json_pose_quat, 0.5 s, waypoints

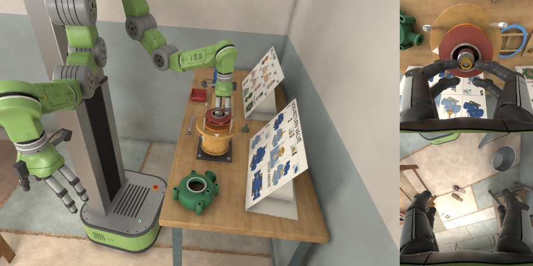R 203 -590 304, 0 0 -100, 99 -17 0, 126, tips 18 -74 147, 18 74 147, -18 74 147, -18 -74 147. L 528 15 218, 7 1 -100, -9 100 0, 25, tips 18 21 131, 18 -20 130, -18 -20 131, -18 20 130. Base. Camera 619 -922 836, -15 77 -62, 97 23 5
{"right": {"position": [0.203, -0.590, 0.304], "rotation": [0.002, -0.765, -0.644, 0.000], "gripper": 0.126, "thumb": [0.018, -0.074, 0.147], "index": [0.018, 0.074, 0.147], "middle": [-0.018, 0.074, 0.147], "ring": [-0.018, -0.074, 0.147]}, "left": {"position": [0.528, 0.015, 0.218], "rotation": [0.035, -0.043, 0.998, 0.003], "gripper": 0.025, "thumb": [0.018, 0.021, 0.131], "index": [0.018, -0.020, 0.130], "middle": [-0.018, -0.020, 0.131], "ring": [-0.018, 0.020, 0.130]}, "base": [0.000, 0.000, 0.000]}

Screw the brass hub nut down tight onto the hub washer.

{"right": {"rotation": [0.000, -0.765, -0.644, -0.002]}, "left": {"position": [0.516, 0.030, 0.216], "rotation": [0.027, -0.582, 0.813, 0.019], "gripper": 0.017, "thumb": [0.018, 0.016, 0.131], "index": [0.018, -0.015, 0.130], "middle": [-0.018, -0.015, 0.131], "ring": [-0.018, 0.015, 0.130]}}
